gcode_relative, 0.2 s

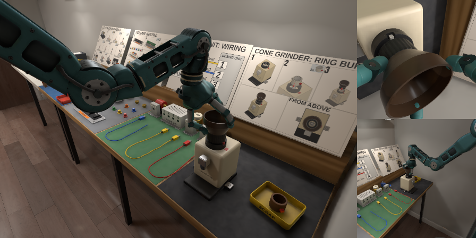R 616 -122 1037, 48 -35 -81, 66 -47 59, 81, tips 0 -49 152, 43 25 152, -42 24 152. Base. Camera 167 -449 1355, 57 65 -49, 75 -67 -1

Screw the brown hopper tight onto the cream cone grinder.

G91 G1 X-0.2 Y-0.7 Z-0.2 A0.3 B0.6 C-20.3 S66.0
M100 (index) 1.2 -1.5 0.6
